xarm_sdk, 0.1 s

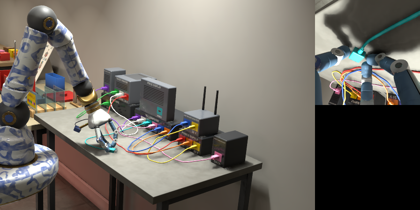R 413 -78 19, 29 -40 -87, 80 59 -1, 19, tips 0 -39 147, 7 3 146, -6 2 144. Base. Camera -424 -1419 653, 59 75 -28, 80 -60 6
arm.set_servo_cartesian([413.1, -77.5, 18.5, -179.6, 29.8, 126.6])
arm.set_gripper_position(116)
arm.move_thumb(0.0, -39.2, 146.6)
arm.move_index(7.1, 2.9, 145.7)
arm.move_middle(-5.9, 1.9, 144.5)
base.move(0.0, 0.0, 0.0)

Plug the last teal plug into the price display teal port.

arm.set_servo_cartesian([413.1, -77.5, 15.3, -179.6, 29.9, 126.5])
arm.set_gripper_position(93)
arm.move_thumb(0.0, -39.3, 146.6)
arm.move_index(4.0, 1.9, 143.6)
arm.move_middle(-3.9, 2.1, 143.6)
base.move(0.0, -0.1, 0.0)
